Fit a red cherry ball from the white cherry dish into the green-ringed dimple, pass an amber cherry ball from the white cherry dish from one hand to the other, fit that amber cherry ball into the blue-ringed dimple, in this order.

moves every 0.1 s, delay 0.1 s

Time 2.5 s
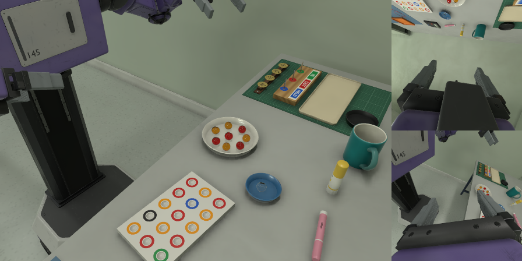C541 R422587380543547577587456478094e316568349 L519579462546536419586503551094e460613561

hold
R504502502500501501500
R512506504
R527513509501503503500
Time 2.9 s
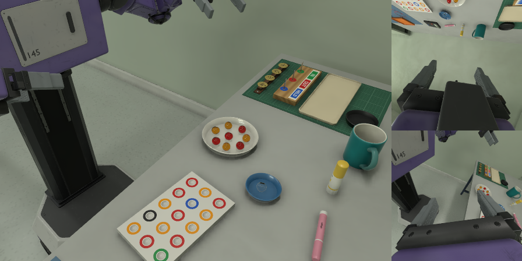C541 R423587380543548577587456478094e316568349 L519579462546536419586503551094e460613561

R543521514502506505500
R558528519503508508500
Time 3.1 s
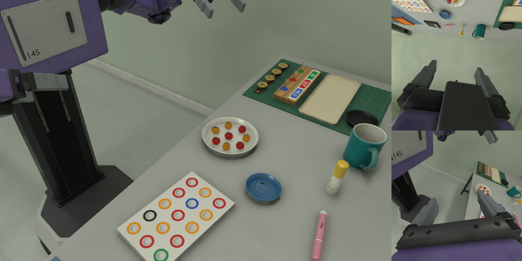C541 R425588381544548576587457477094e318566348 L519579462546536419586503551094e460613561

R566532522504510509500
R571535524504511509500
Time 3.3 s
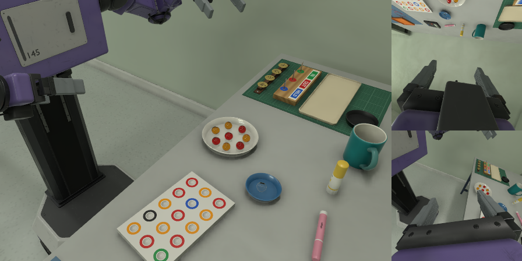C541 R433592384544548575588461473094e325563346 L519579462546536419586503551094e460613561

R572536524504511509500e571499489
R573536525503511508500e572511492
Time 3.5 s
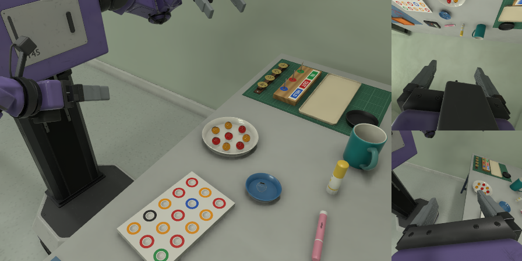C541 R444598387545549574589467468094e336560343 L519579462546537419586503551094e460613561

R573535525504511508500e572521496
R574535525504512508500e574521503
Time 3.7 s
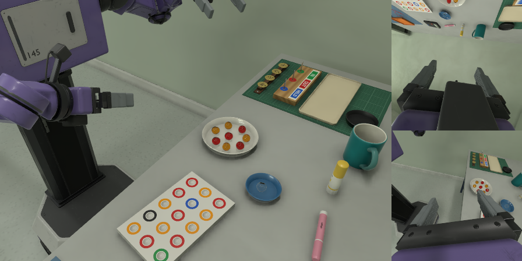C541 R455603391547551573588472463094e348560342 L519579462546537419586503551094e460613561

R574535525504512508460e571526508
R574535525504512508460e572525515
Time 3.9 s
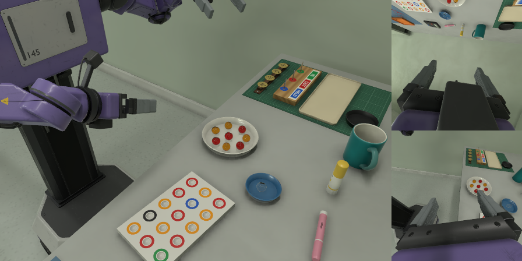C541 R467609395548551571587477457094e359564342 L519579462546537419586503551094e460613561

R573535525504512508460e572523522
R573535525505512508477e569525528
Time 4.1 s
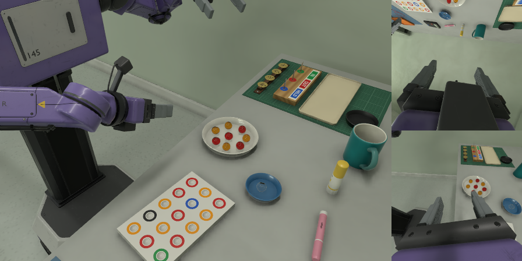C541 R478614399550552569586482452054e370567344 L519579462546537419586503551094e460613561

R573535524505512508500e567528534
R572535524505512508500
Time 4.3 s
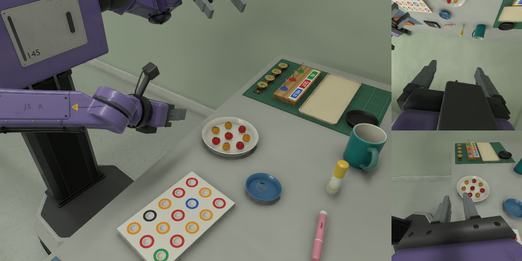C541 R489620403551553568584487447031e382571348 L519579462546537419586503551094e460613561

R571536524504511507500
R562537523503510506500
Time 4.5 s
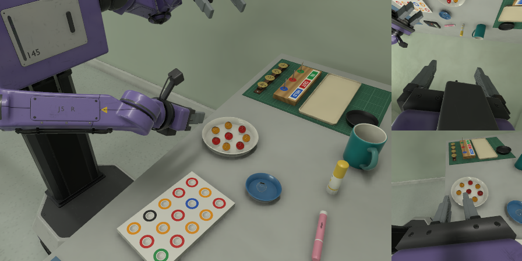C541 R501625407552554566581493442031e392576354 L519579462546537419586503551094e460613561

R551536520502508505500
R535530515502506503500
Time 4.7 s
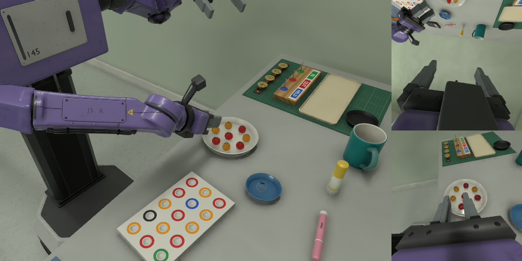C541 R511631411553555565578497438031e401581362 L519579462546537419586503551094e459613561

R520522509
R509513504
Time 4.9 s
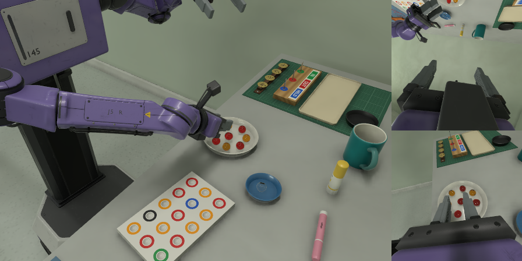C541 R518636414554555563576500435031e407585370 L520579462546537419586503551094e459613561

hold
R501503501
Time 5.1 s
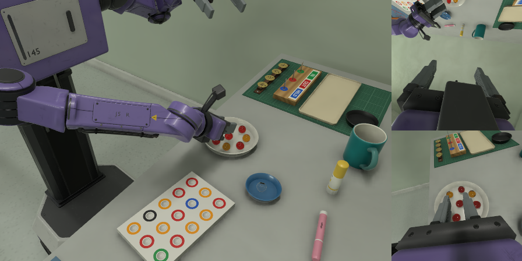C541 R520639415555555563575501434031e409587372 L520579462546537419586503551094e459613561

hold
hold
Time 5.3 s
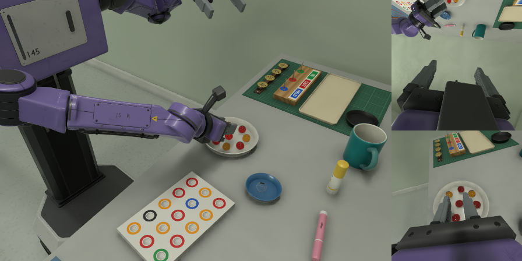C541 R520640415555555563575501434031e409588373 L519579462546537419586503551094e459613561

hold
R500501500
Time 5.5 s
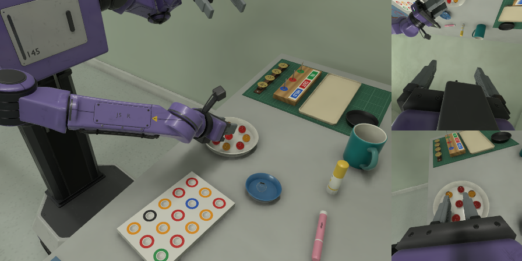C541 R520640415555555563575500434031e409588373 L519579462546536419586503551094e459613561

R501505501
R503511502
R505517504
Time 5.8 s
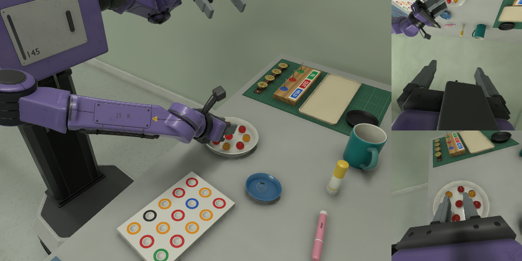C541 R520640415555555563575500434031e409588373 L519579462546536419586503551094e459613561

R506521505
R505521506
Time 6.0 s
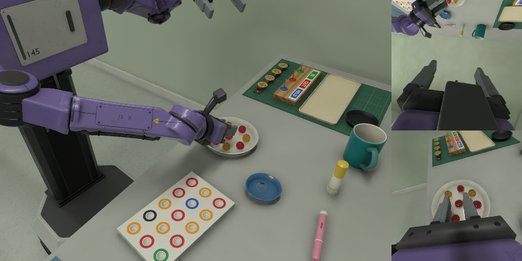C541 R521642416555555563575501434031e410589375 L519579462546536419586503551094e459613561

R505518505
R503512504
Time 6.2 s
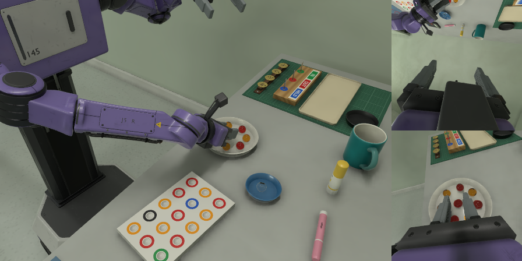C541 R522646416555555563575501434031e411592378 L519579462546536419586503551094e459613561

R502507502499500500469
hold
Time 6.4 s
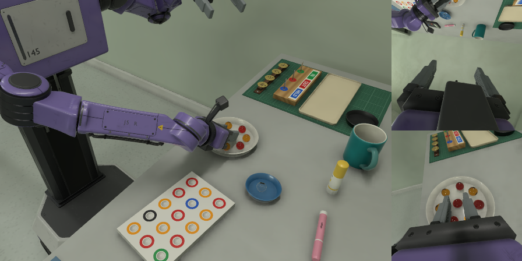C541 R522648417555555563575501434031e412594380 L519579462546536419586503551094e459613561

hold
hold
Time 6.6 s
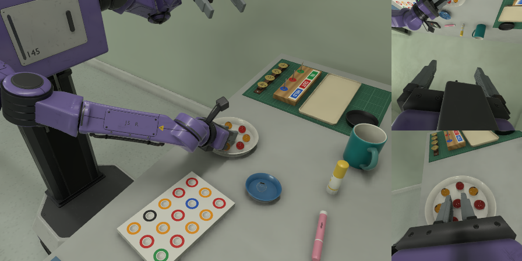C541 R523649418555555563575500434022e412594381 L519579462546536419586503551094e459613561

R500500499 L500501499
R499496498 L501504496
R497490496 L502510492501501501500
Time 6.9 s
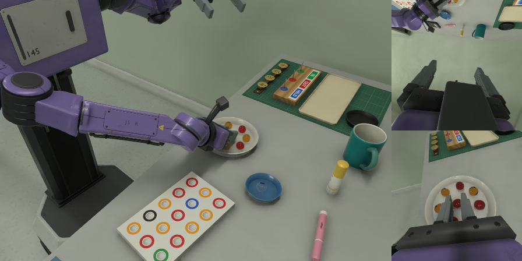C541 R523649418555555562575500434022e412594381 L519579462546536419586503551094e459613561

R494479492 L504519484503503501500
R489471485501502500500 L506527477504505502500
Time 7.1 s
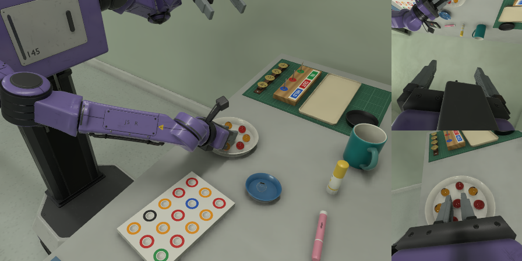C541 R523648417555556562575500434022e412593380 L520580461546537419586503551094e459613561

R484470472501505500500e480474461 L508535470505506502500
R478475457500509500500 L509539467505506502500
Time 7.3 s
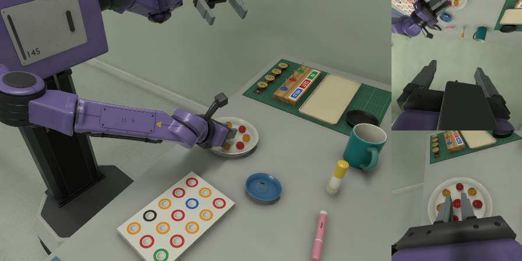C541 R521644415556556562574500433022e410591376 L521584458544539419587502549094e461612561

R473483442500513500500 L509541466506506502500
R469490431500516500500 L509541465506506502500
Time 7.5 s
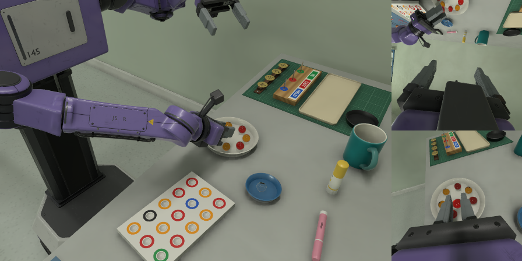C541 R519640410558555560572500430022e406586369 L522590453541541419589502546094e464610561

R466494425500518500500 L509541465506506502500e528468498
R465496422500519500500 L509541465506506502500e532459495
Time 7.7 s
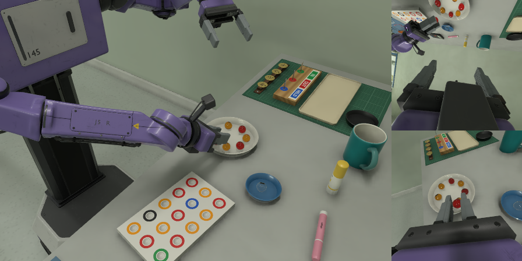C541 R514638400563555554566500425022e400583361 L524596448537544419590502543094e467607560

R465497421500520501500 L509542466506506502500e534446494
R465497421500520501500 L509541466506506501460e537439486
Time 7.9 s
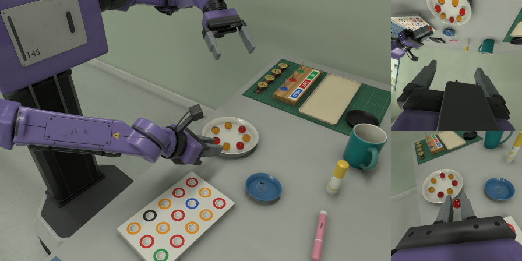C541 R509637388568555548558499418022e392580354 L525602442534547419592502540094e472601560

R465497421500520501500 L510541466506506501460
R465497421500520500500 L510542466506506501460
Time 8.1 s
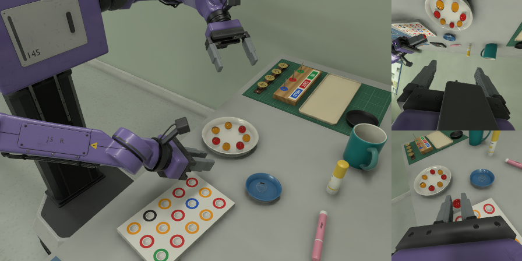C541 R504637375573556540548500412022e385578349 L527609437531550419593501537092e478592558

R466497421500520500500 L511542467506506501468
R466497421500520500500 L510542467506506501500
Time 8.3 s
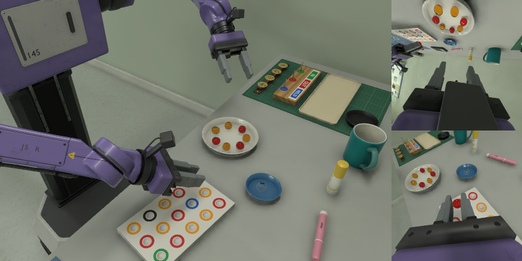C541 R498636363577556532538500408022e378576346 L528615431528553420594501533052e484580554

R466497422500519500500 L510542466505506501500
R468499427500518501500 L508542466505506501500
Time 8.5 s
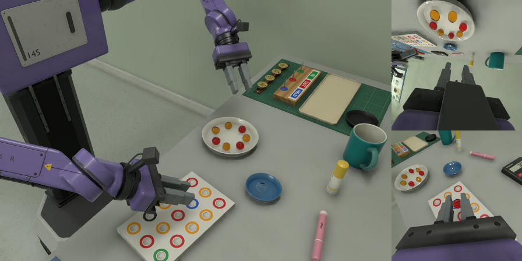C541 R493636350580556523528500404021e371575343 L530622427525556421595500531029e490567546

R474505440500515501500 L507541469504505501500
R481510456500511501500 L505537475503504501500
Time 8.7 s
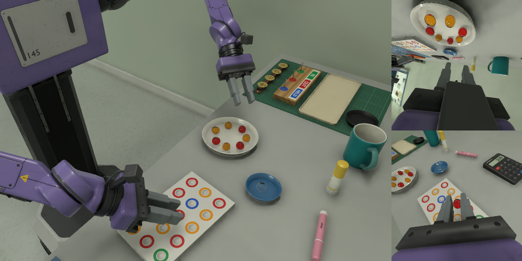C541 R488635338582556515518500402021e366574342 L532629421522559422596500528029e495561536

R489513474499507500500 L504529483
R494512487 L502519490
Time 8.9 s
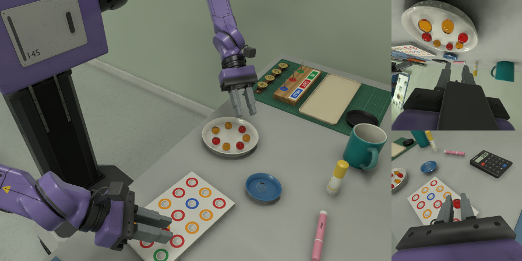C541 R485637330582556509511500401021e363575341 L533635417520560423597500525029e498560528

R498508496 L501510495
hold
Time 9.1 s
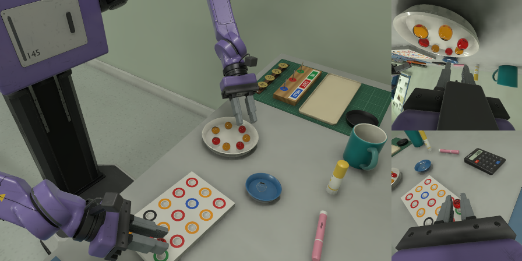C541 R483639327582556507508500400021e362576341 L533639415519561423597500524029e499561525

hold
hold
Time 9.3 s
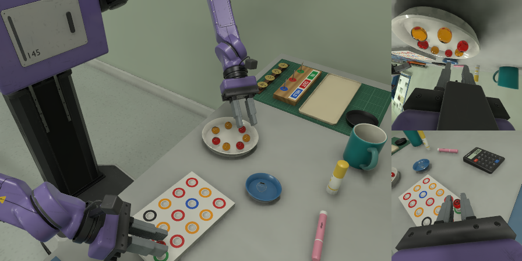C541 R483640326583556506508499400021e362576341 L533640414519561423597500524029e500561523

hold
R500505501 L500506498e502494490
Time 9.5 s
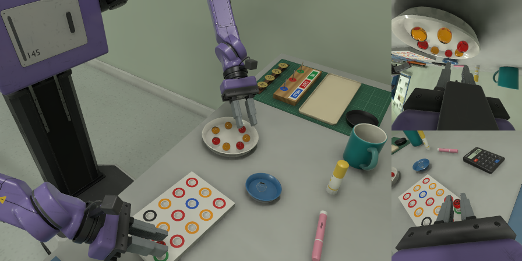C541 R483640327583556506508499400021e362576341 L533640414519561423597500524029e500561523

R500509501 L501512496e503488478
R500515500 L502519494e503486468
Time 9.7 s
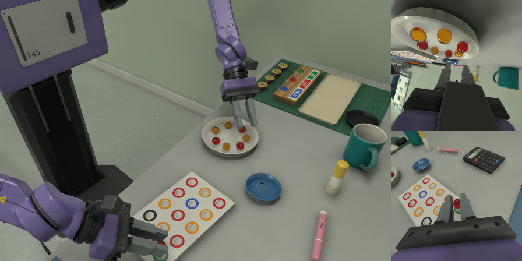C541 R483640327583556506508499400021e362577341 L533641414519561423597500524029e500561523

R500518499 L503522493e503491468
R500517499 L503521494e503498475
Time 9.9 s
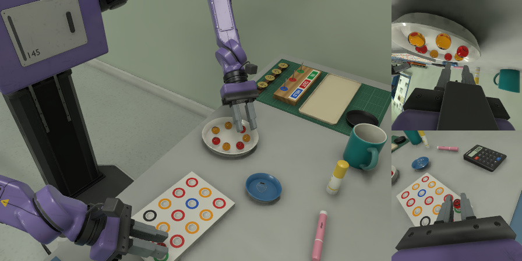C541 R483643327582556506508499400021e363578341 L533644413519561423597501524029e500558518

R500515501 L503518495e503504481
R500510501 L502512497e502504488
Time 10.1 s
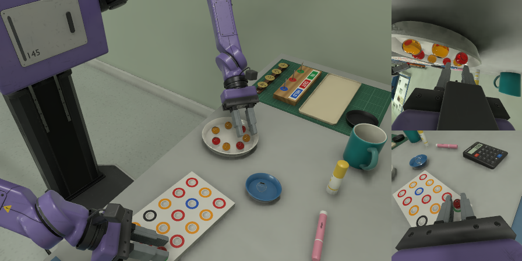C541 R483645327582556506508499400021e363580341 L534647412519561423597500524029e501558514

R500505501500500500513 L501508498500500500471e501502493
hold
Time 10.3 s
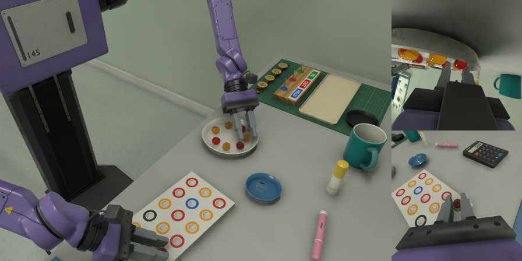C541 R483646327583556506508499400021e363581341 L534649411519561423597500524028e501558511

R500505500
hold
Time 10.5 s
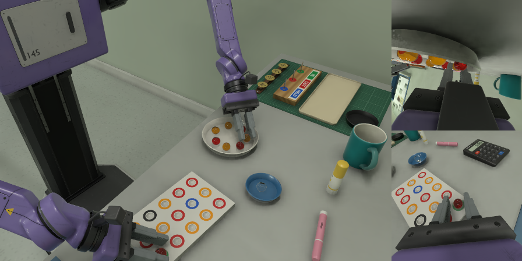C541 R483647327583556506508499400034e363582341 L534649411519560423597500524021e501559511

R500500500 L500502500
R499495499 L500498501
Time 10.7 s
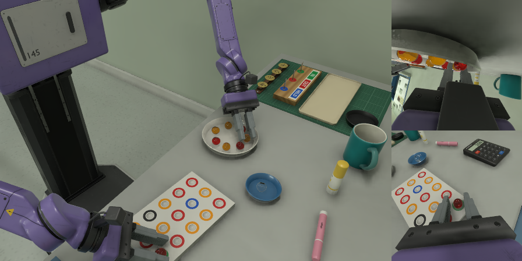C541 R483647327582556506508499400034e364582341 L534649411519560423597500524021e501559511

R497490500 L499492503
R493480500501500500500 L498482506500501499500
